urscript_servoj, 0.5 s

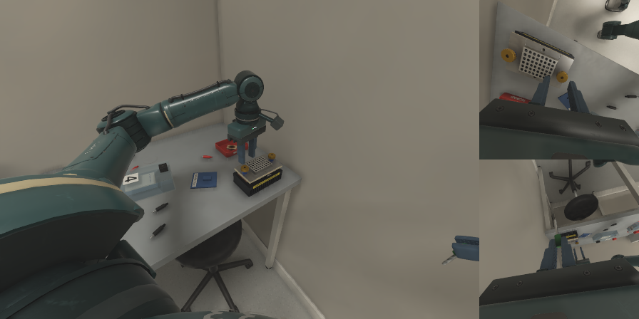R joints 112 70 -106 123 118 -49 -25, 409 -147 190, 21 67 -71, -95 32 2, 10. L joints 80 54 -67 97 85 -105 122, 479 296 131, 1 0 -100, -99 14 -1, 35. Torso joints 314. Base. Head 36 37. Camera 100 51 457, 65 47 -60, 58 -81 0
servoj([1.9629, 1.2156, -1.8413, 2.1554, 2.0547, -0.8579, -0.4370]) # right
rq_move(231) # right
servoj([1.3881, 0.9470, -1.1664, 1.6880, 1.4869, -1.8267, 2.1339]) # left
rq_move(173) # left
set_torso([0.314])
set_base([0.000, 0.000, 0.0000])
set_head([0.6230, 0.6432])

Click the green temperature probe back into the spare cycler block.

servoj([1.9633, 1.2155, -1.8415, 2.1559, 2.0539, -0.8579, -0.4361]) # right
rq_move(254) # right
servoj([1.3810, 0.9705, -1.1574, 1.7155, 1.5005, -1.8302, 2.1944]) # left
set_base([0.000, 0.000, 0.0002])
